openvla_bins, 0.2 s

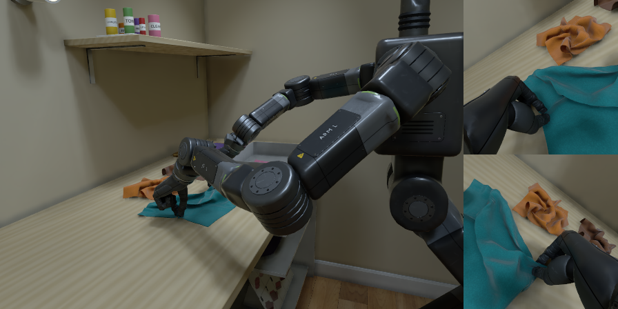R -60 107 1114, -2 99 14, -93 -7 36, 0, tips 15 38 125, 17 52 126, 7 45 63, -10 43 56, -22 42 51. L -152 160 943, 11 91 40, 91 7 -41, 0, tips 15 -36 125, 17 -49 125, 6 -44 65, -9 -41 58, -21 -40 53. Base. Camera 1191, -2 -97 -24

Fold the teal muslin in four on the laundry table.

128 126 128 128 128 128 0 128 128 128 128 128 128 128 128 128 128 128 128 128 128 128 128 125 127 128 128 128 0 128 128 128 128 128 128 128 127 127 128 128 128 128 128 128 128 128 128
